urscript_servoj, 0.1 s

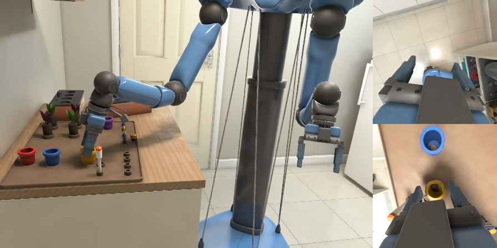R joints 18 30 81 -9 -95 28, 623 -423 60, 20 -23 -95, -74 -68 0, 68. L joints 10 -10 136 0 -104 0, 410 273 77, 37 7 -93, 17 -99 -1, 94. Torso joints 687. Base. Camera 1378 248 495, -87 -37 -33, -41 91 5
servoj([0.3063, 0.5176, 1.4174, -0.1557, -1.6644, 0.4848]) # right
rq_move(70) # right
servoj([0.1678, -0.1785, 2.3756, -0.0073, -1.8136, 0.0011]) # left
rq_move(0) # left
set_torso([0.687])
set_base([0.000, 0.000, 0.0000])

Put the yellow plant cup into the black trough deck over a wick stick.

servoj([0.3065, 0.5184, 1.4140, -0.1556, -1.6610, 0.4851]) # right
rq_move(121) # right
set_base([0.000, 0.000, 0.0002])
